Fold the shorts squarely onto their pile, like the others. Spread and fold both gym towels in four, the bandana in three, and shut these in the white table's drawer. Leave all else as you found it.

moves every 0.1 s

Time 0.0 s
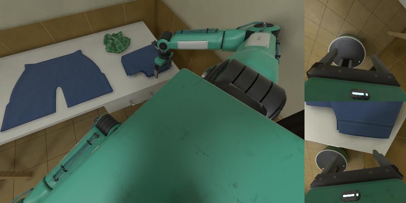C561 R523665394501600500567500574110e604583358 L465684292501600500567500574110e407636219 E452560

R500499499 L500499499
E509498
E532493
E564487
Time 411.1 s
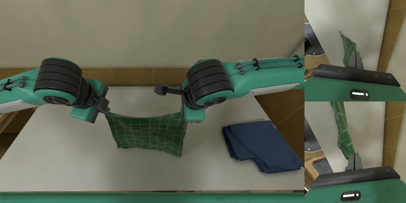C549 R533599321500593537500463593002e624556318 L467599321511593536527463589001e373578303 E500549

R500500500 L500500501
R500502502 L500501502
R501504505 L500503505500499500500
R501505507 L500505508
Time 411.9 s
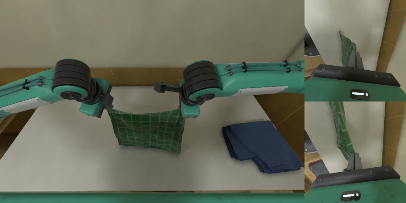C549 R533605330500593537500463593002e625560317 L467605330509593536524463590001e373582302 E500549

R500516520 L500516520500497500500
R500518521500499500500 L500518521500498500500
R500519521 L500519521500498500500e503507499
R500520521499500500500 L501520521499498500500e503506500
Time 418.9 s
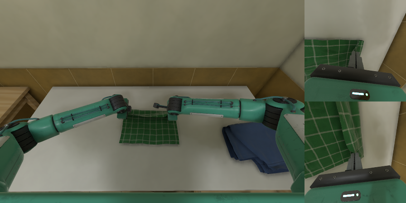C549 R533675373500590544500456590002e615596316 L466675374502590544503456590001e388612300 E500549

R499513485502500500500 L500513486502501500500
R499514485502500500500 L500513486502500500500
R500514486502500500500 L500514486502500500500
R501514488 L500513488
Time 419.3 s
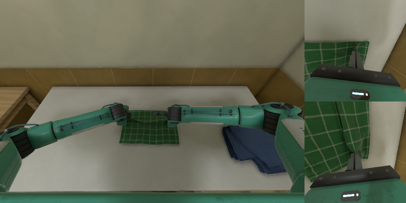C549 R533682367500589546500454589002e616600313 L466682368502589546504453588001e387615296 E500549

R500513489501500500500 L500513490501500500500
R500510491501500500500 L500511492
R500508493 L500509493501500500500
R500505495501500500500 L500505496e502509493
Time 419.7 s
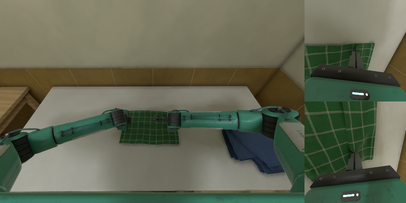C549 R533687363500588547500453588002e616604312 L466687365502588548504452588001e386618293 E500549

R500503497 L500503497e503510493
R500501498 Le502507495
L500499499501500500500
hold
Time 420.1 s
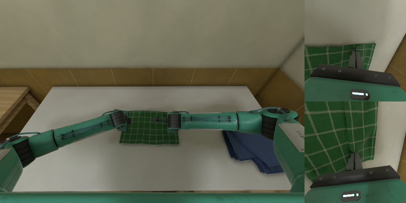C549 R533687363500588548500452588002e616604311 L466687365502588548504452588001e387621291 E500549

R501500499
hold
L500499497
R500499498 L500499493
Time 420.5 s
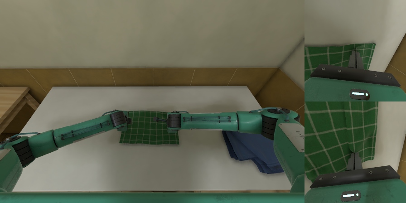C549 R533688363500588548500452588002e616604311 L466687364502588548504452588001e387621291 E500549

L500499493
L501499496
hold
hold
hold
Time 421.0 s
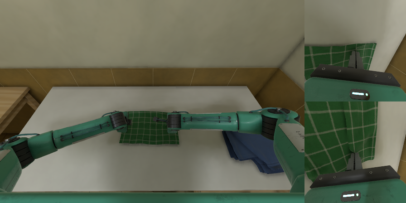C549 R533688363500588548500452588002e616604311 L466687363502588548504452588001e386621290 E500549

L500499499
R500498499500500500535 L500499499500500500536
R500497498499500500500 L500498498498500500500
R500497496498500500500 L500497496497500500500
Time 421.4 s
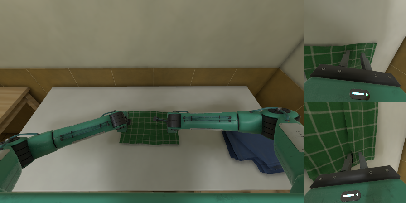C549 R533687362500588547500453588033e616604311 L466687363502589546504454588037e386621290 E500549

R500496496497500500500e499494504 L500496496497500500500
R500496496497500500500 L500495496497500500500
R500495497497500500500 L500495497497500500500
R501495497496500500500 L500495497497500500500
